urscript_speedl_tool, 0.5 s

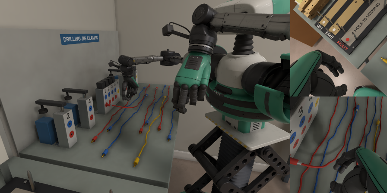R -114 352 911, -22 92 -31, 40 38 84, 25, tips 15 27 124, 24 67 125, 6 67 125, -10 40 66, -22 39 60. L 107 184 432, 8 96 26, 50 -27 82, 24, tips 15 -27 124, 24 -67 125, 7 -67 125, -10 -41 66, -21 -39 60. Base. Camera 1310, 0 35 94, 100 0 0

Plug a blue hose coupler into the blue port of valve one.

speedl(in_tool([-0.022, -0.023, 0.014, -0.04, -0.07, -0.33]), a=5) # right
rq_move(189) # right
set_thumb([0.000, 0.000, 0.000]) # right
set_index([0.000, 0.000, 0.000]) # right
set_middle([0.000, 0.000, 0.000]) # right
set_ring([0.000, 0.000, 0.000]) # right
set_little([0.000, 0.000, 0.000]) # right
speedl(in_tool([0.000, 0.000, 0.000, 0.00, 0.00, 0.00]), a=5) # left
rq_move(190) # left
set_thumb([0.000, 0.000, 0.000]) # left
set_index([0.000, 0.000, 0.000]) # left
set_middle([0.000, 0.000, 0.000]) # left
set_ring([0.000, 0.000, 0.000]) # left
set_little([0.000, 0.000, 0.000]) # left
set_base([0.000, 0.000, 0.000])
